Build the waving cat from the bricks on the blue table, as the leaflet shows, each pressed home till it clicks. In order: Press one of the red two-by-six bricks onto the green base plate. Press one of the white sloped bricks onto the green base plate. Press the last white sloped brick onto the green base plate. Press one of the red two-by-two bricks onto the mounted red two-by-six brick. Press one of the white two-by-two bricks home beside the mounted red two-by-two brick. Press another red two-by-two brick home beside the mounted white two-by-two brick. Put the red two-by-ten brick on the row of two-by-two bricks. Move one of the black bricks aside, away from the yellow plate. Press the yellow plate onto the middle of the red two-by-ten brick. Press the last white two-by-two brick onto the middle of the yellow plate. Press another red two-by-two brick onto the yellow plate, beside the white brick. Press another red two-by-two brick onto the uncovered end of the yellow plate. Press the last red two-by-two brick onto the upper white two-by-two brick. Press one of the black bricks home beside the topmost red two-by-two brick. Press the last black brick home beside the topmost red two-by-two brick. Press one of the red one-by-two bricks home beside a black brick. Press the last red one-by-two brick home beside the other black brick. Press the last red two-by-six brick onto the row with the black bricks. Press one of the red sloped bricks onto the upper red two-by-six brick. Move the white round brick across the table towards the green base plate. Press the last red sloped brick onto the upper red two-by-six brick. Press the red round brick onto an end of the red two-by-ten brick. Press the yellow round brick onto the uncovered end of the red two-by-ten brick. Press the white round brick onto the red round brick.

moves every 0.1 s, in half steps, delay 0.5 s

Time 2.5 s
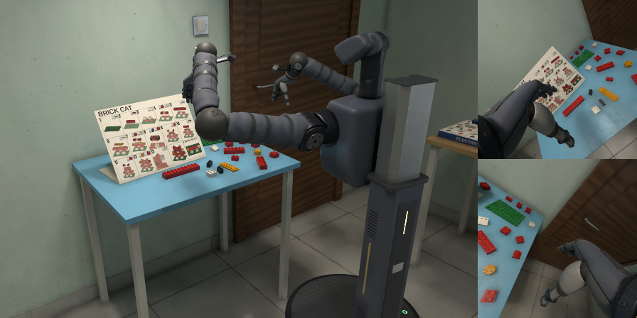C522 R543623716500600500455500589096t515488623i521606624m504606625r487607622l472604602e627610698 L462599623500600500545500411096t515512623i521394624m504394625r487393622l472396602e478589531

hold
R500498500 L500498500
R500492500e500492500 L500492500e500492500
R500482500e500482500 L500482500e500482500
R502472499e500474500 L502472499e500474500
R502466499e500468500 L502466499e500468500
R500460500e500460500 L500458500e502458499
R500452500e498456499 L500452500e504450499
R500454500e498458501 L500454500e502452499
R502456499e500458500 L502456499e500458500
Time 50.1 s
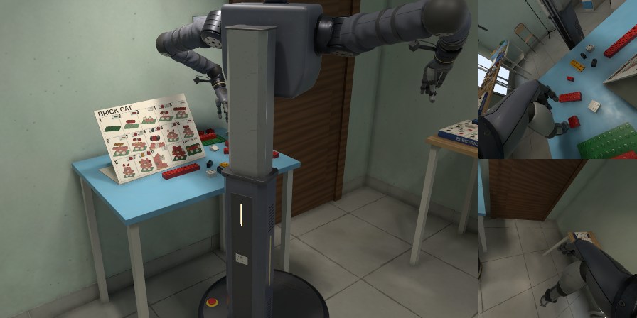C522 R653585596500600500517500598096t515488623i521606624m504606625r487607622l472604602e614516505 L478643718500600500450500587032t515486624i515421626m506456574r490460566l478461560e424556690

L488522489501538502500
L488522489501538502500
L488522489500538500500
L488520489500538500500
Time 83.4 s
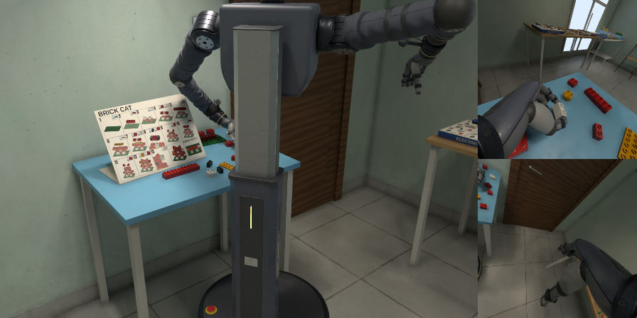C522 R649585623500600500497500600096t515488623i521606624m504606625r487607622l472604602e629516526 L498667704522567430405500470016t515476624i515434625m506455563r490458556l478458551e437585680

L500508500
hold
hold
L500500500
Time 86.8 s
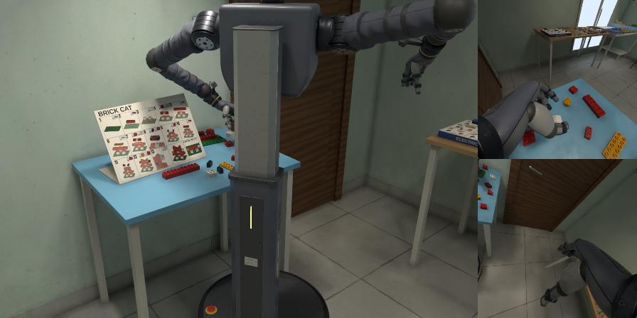C522 R649585623500600500497500600096t515488623i521606624m504606625r487607622l472604602e629516526 L492644704525578442408499460031t515485624i515422625m506457574r490460566l479460559e414566674

L446412486520482513500
L439418484519482515500
L435424483517482516500
L429428483517482516500e493438404
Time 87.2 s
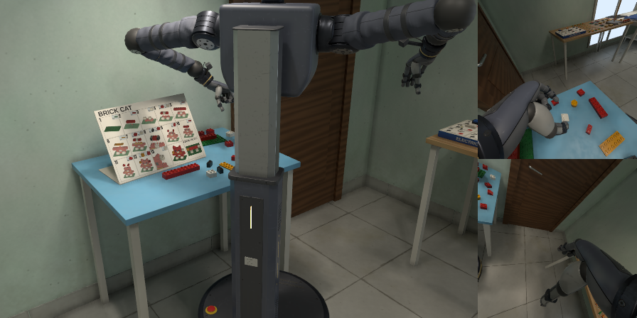C522 R649585623500600500497500600096t515488623i521606624m504606625r487607622l472604602e629516526 L483623703525588460415500448031t515485624i515422625m506457574r490460566l479460559e399547661

L422436483518482518500e500444398
L417444480518482518500
L413456479516484518500
L413470479513484517500
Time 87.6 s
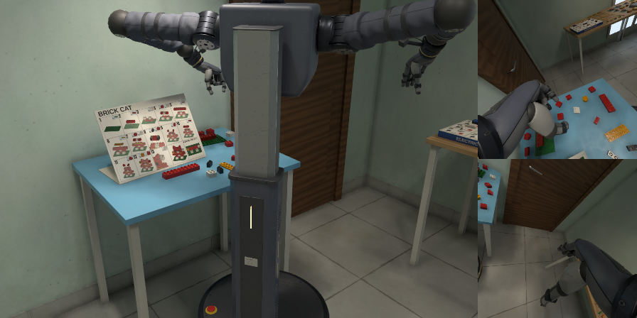C522 R649585623500600500497500600096t515488623i521606624m504606625r487607622l472604602e629516526 L471604700519596477423500437031t515485624i515422625m506457574r490460566l479460559e392529643

L425484484507490510500
L440494488
L465498495501500502500
L487500499
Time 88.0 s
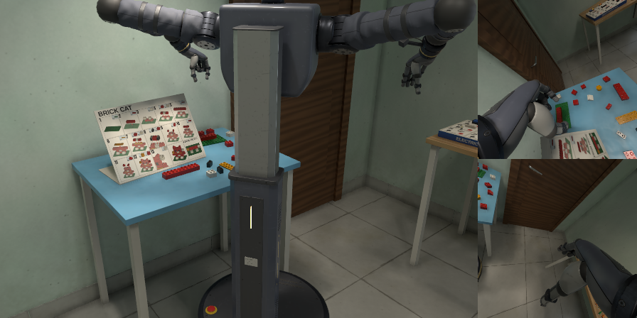C522 R649585623500600500497500600096t515488623i521606624m504606625r487607622l472604602e629516526 L451589696507600495433501425031t515485624i515422625m506457574r490460566l479460559e392514615

hold
hold
L502500499
B499500506
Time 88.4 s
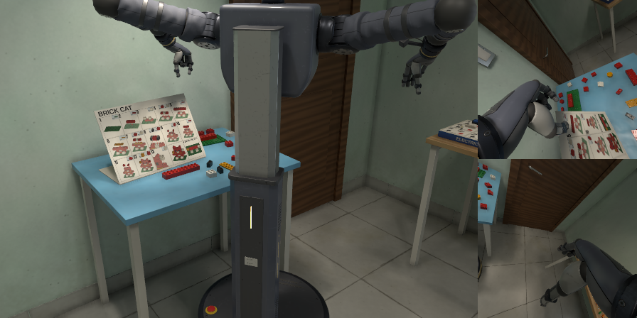C522 R650585623500600500497500600096t515488623i521606624m504606625r487607622l472604602e629516526 L437585693501600500438500421031t515485624i515422625m506457574r490460566l479460559e395512605

B497500516
B494500529
R498500501 B492500540
L497500497 B490500549
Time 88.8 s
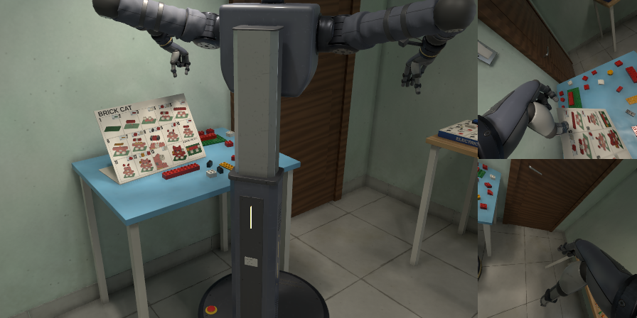C522 R649585623500600500497500600096t515488623i521606624m504606625r487607622l472604602e629516526 L436585693500600500438500422031t515485624i515422625m506457574r490460566l479460559e395512604

L497500497 B488499558
R500498500 B487499565
B486499571
R500500500 B485499574
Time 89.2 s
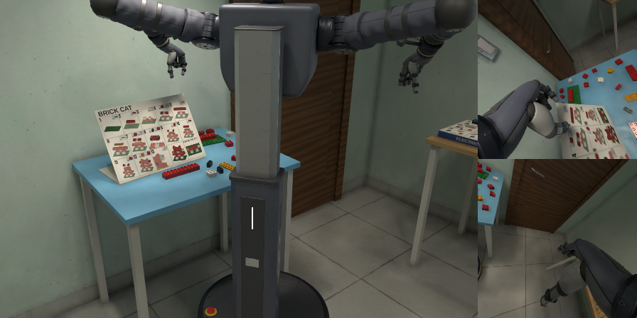C522 R648585628500600500493500600096t515488623i521606624m504606625r487607622l472604602e632516530 L431586688500600500441500419031t515485624i515422625m506457574r490460566l479460559e394512598

B484499577
R500500500 B484499578
B484499577
B485499575
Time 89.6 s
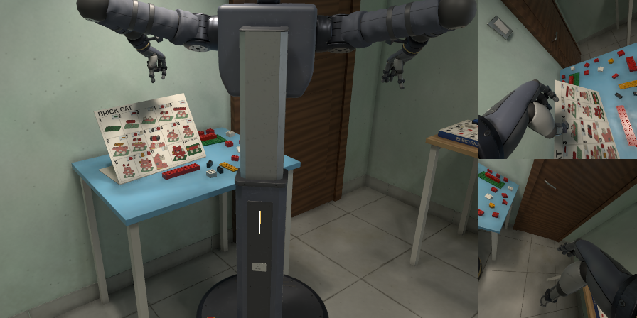C522 R638585644500600500476500597096t515488623i521606624m504606625r487607622l472604602e639516545 L414586666500600500456500410031t515485624i515422625m506457574r490460566l479460559e393512571

B486499570
B487499563
B488499555
B490499546
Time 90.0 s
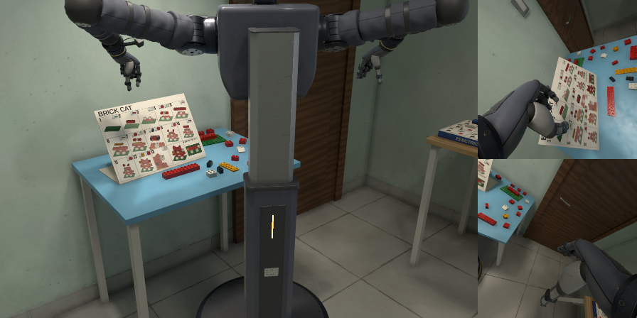C522 R620585663500600500454500589096t515488623i521606624m504606625r487607622l472604602e645516567 L397586633500600500478500402031t515485624i515422625m506457574r490460566l479460559e399512536

R502500499 B493500536
L501500502 B495500525
B497500514
R502502501 L499500504 B501500508
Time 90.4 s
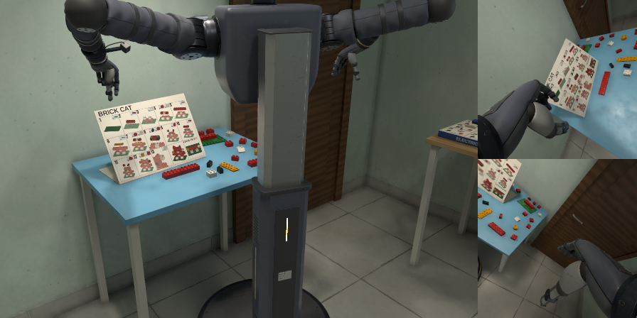C522 R601585677500600500436500577096t515488623i521606624m504606625r487607622l472604602e645516588 L389586600500600500499500400031t515485624i515422625m506457574r490460566l479460559e412512505

R502500499 B507500512
B514500526
B522501542
R493502506 L497502503 B529501555
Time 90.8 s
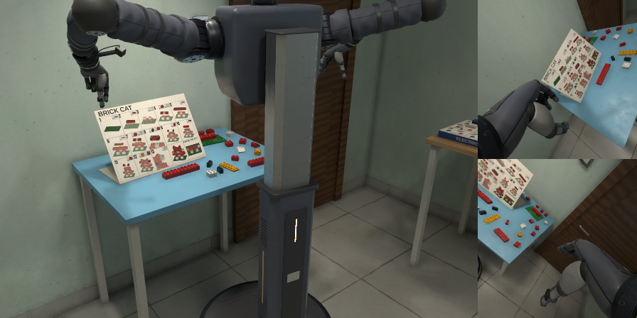C522 R590585682500600500428500569096t515488623i521606624m504606625r487607622l472604602e644516599 L388585582500600500511500401031t515485624i515422625m506457574r490460566l479460559e422512490

B533502563
L496502501 B536502569
B538502572
R499498498 B539502571
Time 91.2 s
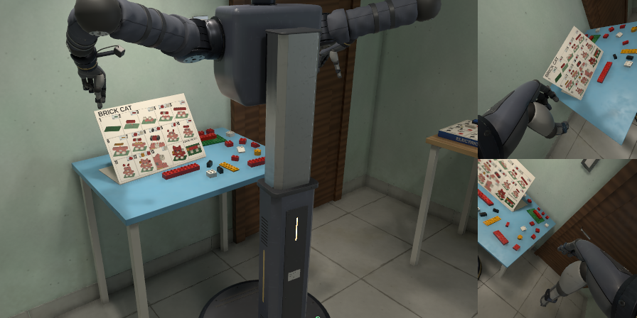C522 R584585687500600500425500566096t515488623i521606624m504606625r487607622l472604602e641516607 L387585578500600500515500401031t515485624i515422625m506457574r490460566l479460559e424512488

B536502569
B532502562
B527502552
B521501538
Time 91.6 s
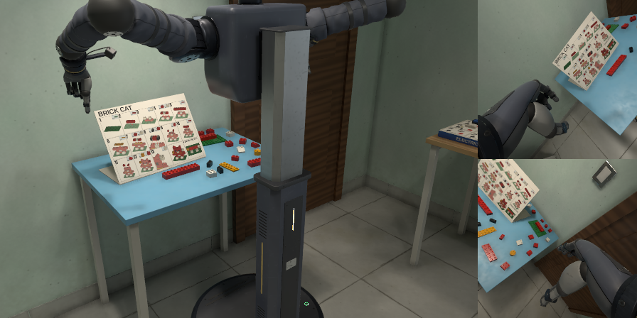C522 R553586709500600500414500551096t515488623i521606624m504606625r487607622l472604602e624516640 L379585565500600500533500406031t515485624i515422625m506457574r490460566l479460559e433512483

R505498496 L504498499 B513501523
B505500509
R508500498 L504498501
hold
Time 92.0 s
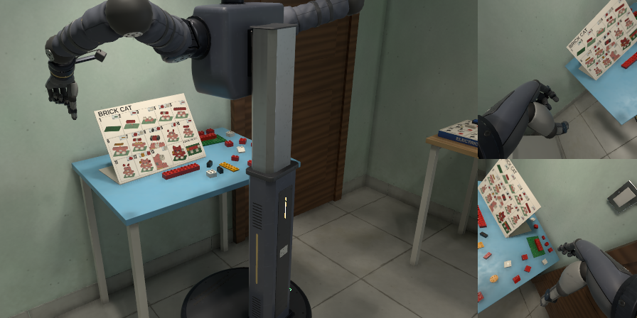C522 R514586726500600499405501532096t515488623i521606624m504606625r487607622l472604602e598516673 L374586550500600500552500414031t515485624i515422625m506457574r490460566l479460559e443512480

hold
hold
R496500501
hold
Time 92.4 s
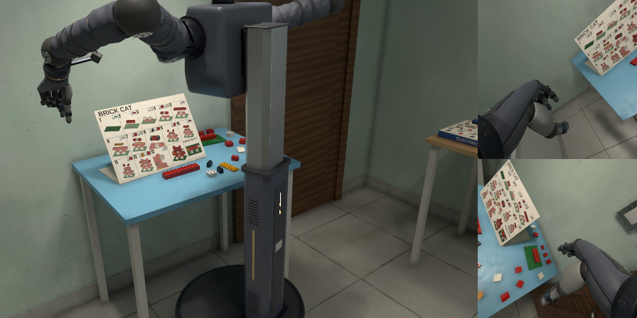C522 R498585730501600500403501524096t515488623i521606624m504606625r487607622l472604602e586516685 L372586543500600500559500419031t515485624i515422625m506457574r490460566l479460559e447512480

hold
hold
R475498493500496500500t500508501i500492501m500492500r500492500l500494503
R444500485500492500500t500512501i500488501m500488500r500488500l500491505
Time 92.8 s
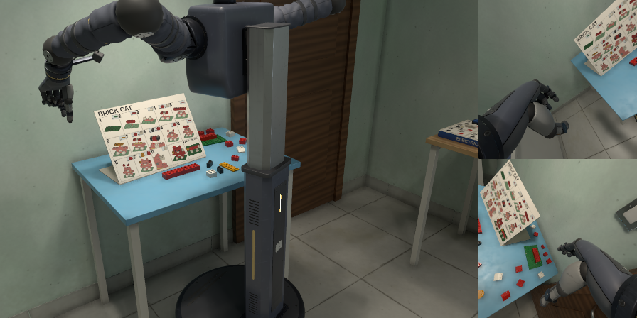C522 R499585730500600500403500525096t515488623i521606624m504606625r487607622l472604602e587516684 L373585543500600500558500419031t515485624i515422625m506457574r490460566l479460559e447512480

R422508481500490500500t500512501i500487501m500488500r500488500
R411518480500490500500t500512500i500489500m500488500r500488500l501494503
R407526479501488502500t500512500i500489500m500488500r500488500l501491503
R409528478501488502500t500512500i500489500m500488500r500488500l501490502
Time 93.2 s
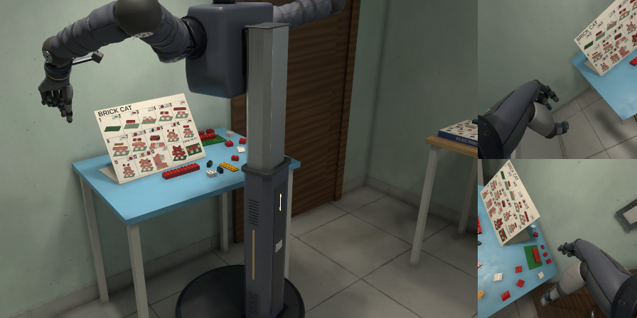C522 R499585730500600500403500525096t515488623i521606624m504606625r487607622l472604602e587516684 L373585543500600500558500419031t515485624i515422625m506457574r490460566l479460559e447512480

R411530480500488500500t500504500i500499500m500499500r500495500l500492501
R410532482500490500500t501516499i500493500m500497500r500495500l500493500
R411536486501490502500t500503500i500497500m500496500
R414538489501488502500m500495500
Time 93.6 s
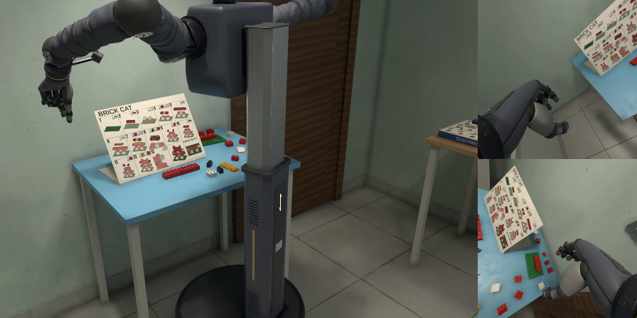C522 R484587726501600500402501518075t515502624i521591626m504592625r488593622l472595607e580517697 L373585543500600500558500419031t515485624i515422625m506457574r490460566l479460559e447512480

R427536494502490499500m500497500
R447530496502492499500
R472516498
R491506498
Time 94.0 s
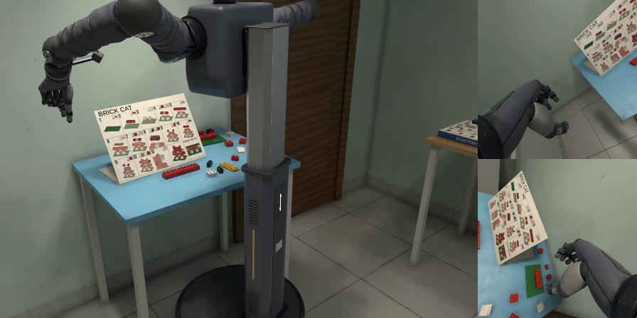C522 R464594721500600499400501510055t515513624i521583626m504584625r488582622l473584609e566528715 L373585543500600500558500419031t515485624i515422625m506457574r490460566l479460559e447512480

hold
hold
hold
Rt500497501i500504501m500495498r500499500
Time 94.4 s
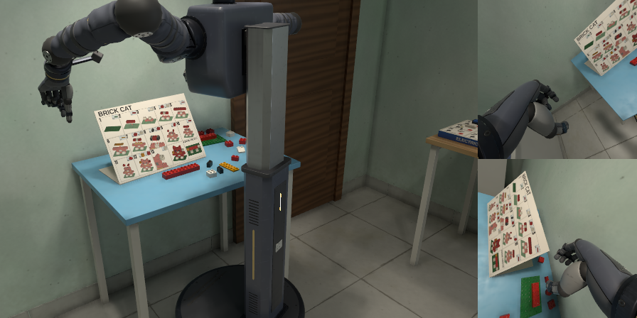C522 R448602720501600500400501502050t515515624i521579626m504579625r488580622l473581609e551541725 L373585544500600500558500419031t515485624i515422625m506457574r490460566l479460559e447512480

Rt500489501i498513501m500482488r500485494l501494500
Rt500480500i496519500m501470471r501466477l503474493
Rt500478498i495519498m502471458r502464458l506459472
Rt500484498i496514497m502485465r504477456l505467457
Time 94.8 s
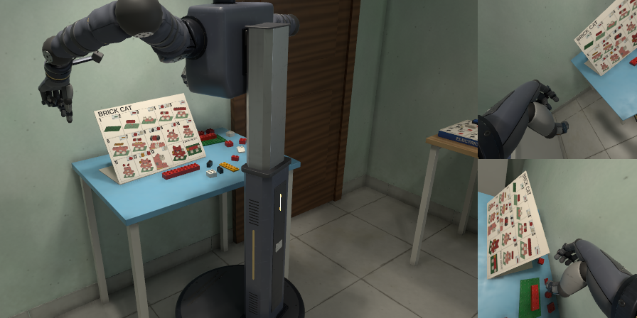C522 R447602720500600500400500502050t515515624i521579626m504579625r488580622l473581609e550542726 L373585543500600500558500419031t515485624i515422625m506457574r490460566l479460559e447512480

Rt500492498m501494479r502493471l503486462
Rm500499491l501498481
Rm500499496r500500494l501499493
Rr500500496l501500495
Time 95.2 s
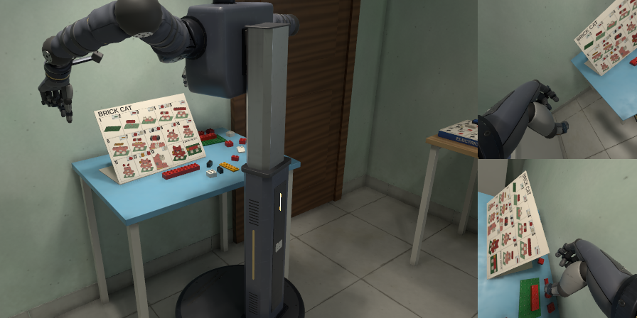C522 R447602720500600500400500502057t515504626i519592627m504560612r486562614l474572608e550542726 L373585543500600500558500419031t515485624i515422625m506457574r490460566l479460559e447512480

Rr500500498l501500498
Rr500500499l500500499
Rl500500499e503510497
hold
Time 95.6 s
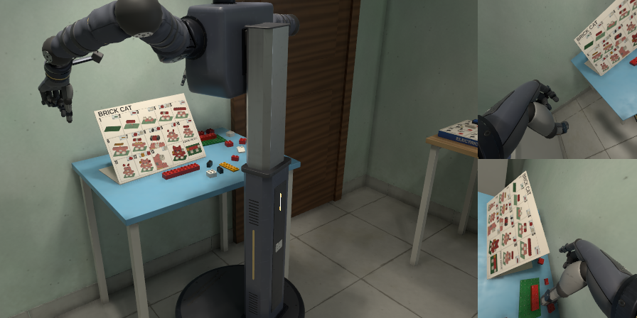C522 R447602720500600500400500502071t515488623i515605624m506544576r490540570l478539564e550542726 L373585543500600500558500419031t515485624i515422625m506457574r490460566l479460559e447512480

R502500499l500501499e503516495
Re501520496
Re501522496
Re501524496
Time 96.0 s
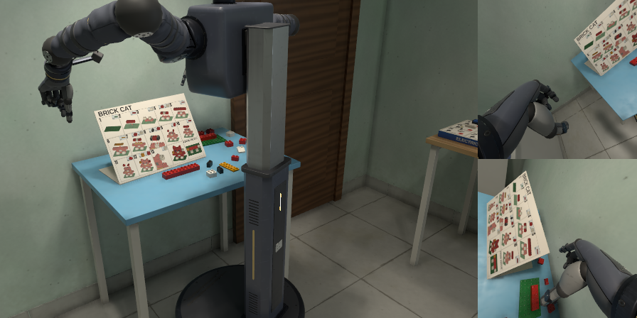C522 R447602720500600500400500502072t515488623i515605624m506544574r490540567l479538561e550542726 L373585543500600500558500419031t515485624i515422625m506457574r490460566l479460559e447512480

Re503524495
R500500500e500530494
Re500538492
Re501546489
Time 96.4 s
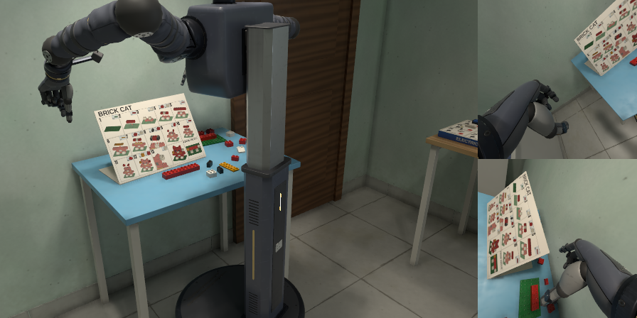C522 R447602720500600500400500501072t515488623i515605624m506544574r490540567l479539560e550545725 L373585543500600500558500419031t515485624i515422625m506457574r490460566l479460559e447512480

Re498554486
Re494568481
Re491576476
Re483580471
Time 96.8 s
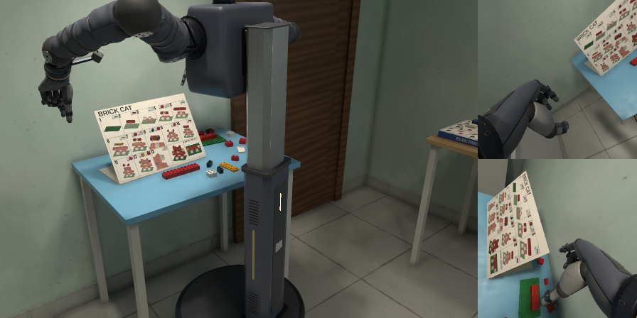C522 R447602720500600500400500501072t515488623i515605624m506544574r490540567l479539560e551551724 L373585543500600500558500419031t515485624i515422625m506457574r490460566l479460559e447512480

R500500500500500500500e486556479
Re493522491
hold
hold
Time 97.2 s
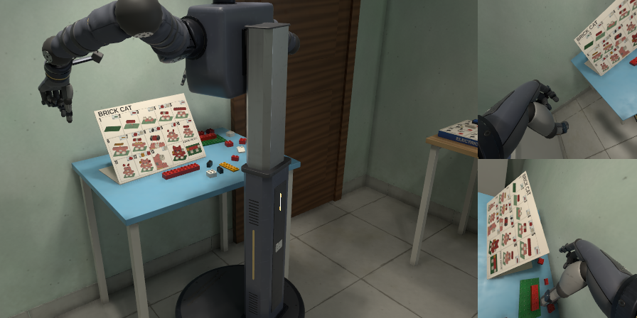C522 R447602720500600500400500501072t515488623i515605624m506544574r490540567l479539560e550563721 L373585543500600500558500419031t515485624i515422625m506457574r490460566l479460559e447512480

hold
R523518493500496500500t500512501i500493501
R548538486500492500500t500516501i500489501
R565556481500490500500t500515501i500488501e568498454
